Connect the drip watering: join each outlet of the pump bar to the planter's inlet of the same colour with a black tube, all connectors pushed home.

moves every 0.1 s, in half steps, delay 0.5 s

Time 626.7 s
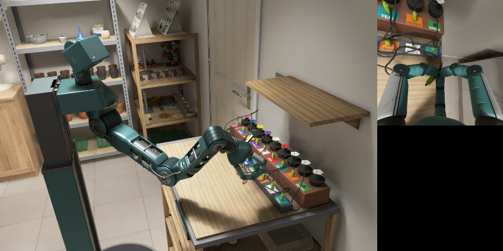C526 R555661477566574487487494401003t500487636i508505637m494504637e474664492

R602488510500514451500m506497496
R606490511496516450500t500504497i494496495m507496495
R600498510491520453500t500505497i493496494m508496494
R592508510488522457500i492495494m509495494
R576522509485522464500t500506496i491495493m509495493
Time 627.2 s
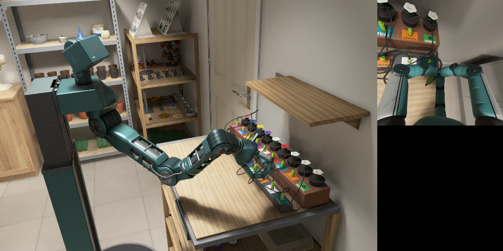C526 R566660478576563485483497402003t500487636i508505637m494504637e474665494

R558532508483522474500t500507496i490494492m510494492
R533538507487516485500
R515538505493508493500
R504530501496504497500
R500520498
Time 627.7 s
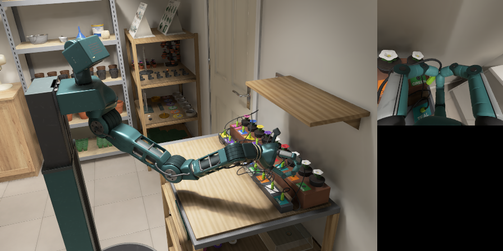C526 R593658481591526468466502406003t500487636i508505637m494504637e477669503

R500510500
hold
hold
R507500495501500496500
R512502490499500494500
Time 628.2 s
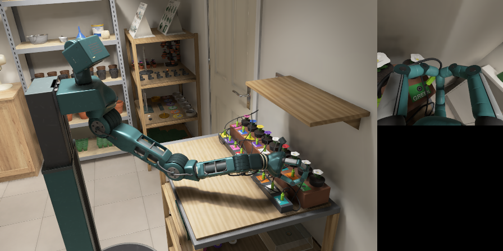C526 R599667481589514457457498410001t500487637i506504636m494503637e478671510

R510510490
R506516493
R502518498
R502518502
R501512506
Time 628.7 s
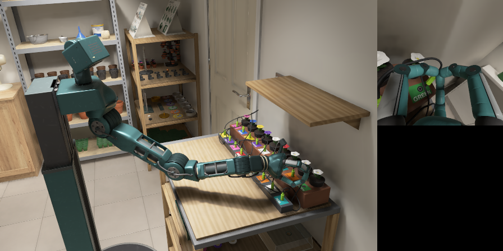C526 R600667481589512457457499410001t500487637i506504636m494503637e478670509

R498508510
R495504513
R493502513
R498504508
R502510502
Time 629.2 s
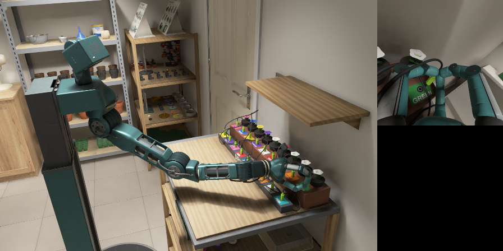C526 R601671480589511457457499410001t500487637i506504636m494503637e479668509

R502510500
R500512500
R500510502500500500500
Rt500505496i494496495m508495494
Rt500503498i496498497m506496496
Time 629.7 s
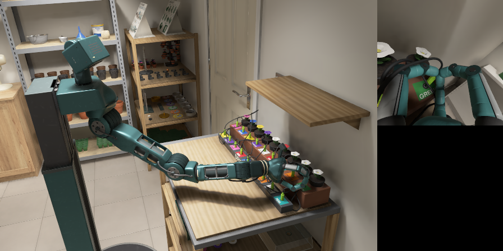C526 R601673482589511457457499410001t500487637i506503636m494503637e478671510

hold
hold
R501508506502498509500
R500506508505498517500t500504497i494497496m507496495
R498506510507496528500t500505496i494496495m508496494
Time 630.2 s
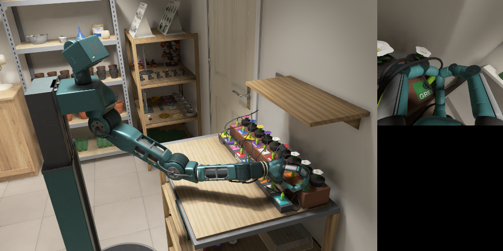C526 R601673482589510456456499410001t500487637i506504636m494503637e478671510

R496506511509496536500t500506496i493496495m508495494
R497508505508498540500i492496494m509495493
R498510502509498538500m510494493
R498514502507500528500t500507495i491495493m510494492
R498516502503500515500
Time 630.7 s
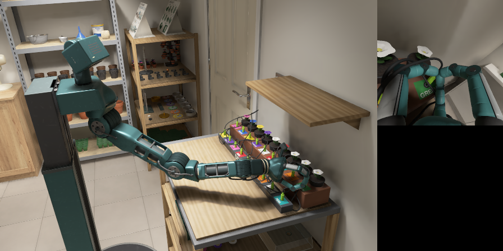C526 R601673483589518458457497410001t500487637i506504637m494503637e479670510

hold
hold
R498520502t500509494i489494491m513493490
R500528502t500510493i488493490m514492489
R500538502501500504500i487493489m514492488
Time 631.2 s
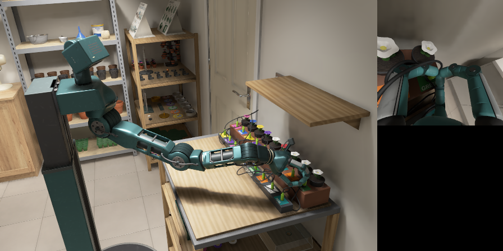C526 R600674484581544461461491409001t500487637i506504636m494503637e484658509

R500546502t500511492m515491487
R500552502i486492488
R500556502
R500548502t500513491i485491487m516491486
hold
